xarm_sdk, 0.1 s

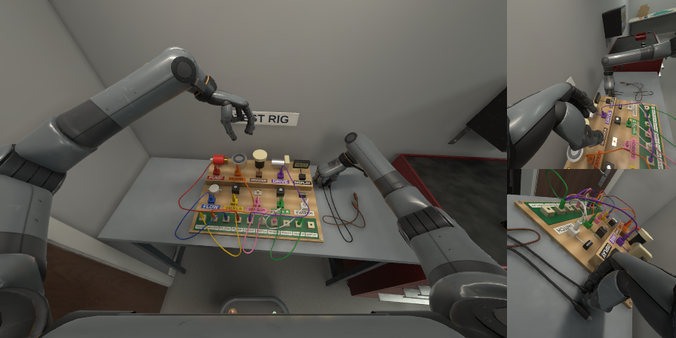R 587 -316 17, 0 0 -100, -5 100 0, 10, tips 17 32 124, 24 58 125, 6 58 125, -13 40 67. L 548 37 332, -28 -19 -94, -59 81 1, 36, tips 17 -20 124, 26 -73 125, 6 -73 124, -13 -41 67. Base. Head 0 49. Camera 128 0 643, 66 0 -75, 0 -100 0
right.set_servo_cartesian([586.9, -316.1, 17.0, 180.0, -0.3, -176.9])
right.set_gripper_position(84)
right.move_thumb(16.8, 32.2, 124.4)
right.move_index(24.5, 58.1, 125.3)
right.move_middle(5.6, 58.2, 125.1)
right.move_ring(-13.1, 40.1, 66.7)
left.set_servo_cartesian([548.2, 37.3, 332.3, 179.7, -19.8, -144.1])
left.set_gripper_position(322)
left.move_thumb(16.9, -20.3, 123.8)
left.move_index(25.9, -73.2, 124.7)
left.move_middle(5.6, -73.1, 124.4)
left.move_ring(-13.1, -40.5, 66.5)
base.move(0.0, 0.0, 0.0)
head.move(0.0, 48.6)

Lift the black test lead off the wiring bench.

right.set_servo_cartesian([586.9, -315.6, 14.5, 179.8, -0.3, -176.9])
right.set_gripper_position(0)
right.move_thumb(17.3, 37.6, 122.4)
right.move_index(24.5, 55.7, 123.8)
right.move_middle(5.6, 56.2, 124.3)
right.move_ring(-13.1, 40.1, 66.1)
left.set_servo_cartesian([549.0, 37.3, 331.9, 179.6, -19.8, -144.1])
left.set_gripper_position(319)
left.move_thumb(17.0, -20.2, 123.8)
left.move_index(25.5, -73.3, 124.7)
left.move_middle(5.6, -73.1, 124.3)
left.move_ring(-13.2, -40.5, 66.7)
